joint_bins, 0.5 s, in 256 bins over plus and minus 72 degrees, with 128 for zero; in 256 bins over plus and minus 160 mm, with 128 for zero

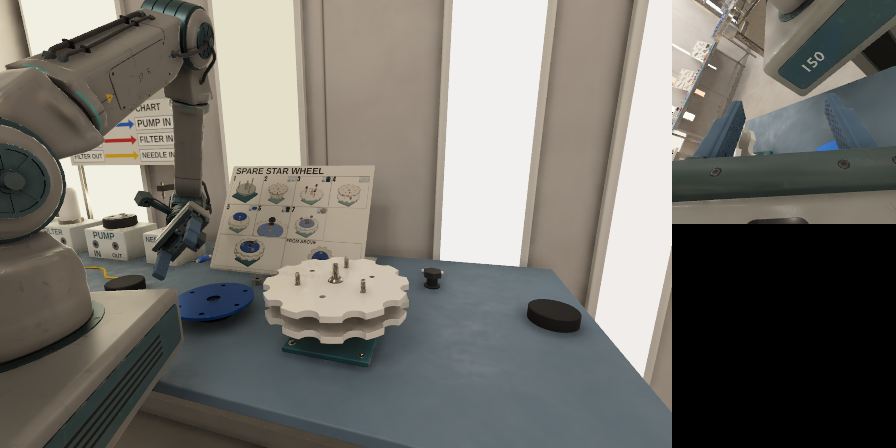R joints 21 50 21 116 -23 96 55, 286 -78 996, -95 -21 -24, 2 72 -70, 72. Torso joints 600. Base. Camera -269 -328 1172, 97 -5 -23, -6 -100 -2

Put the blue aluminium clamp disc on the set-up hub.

97 128 127 134 108 124 159 168 127 128 128 128
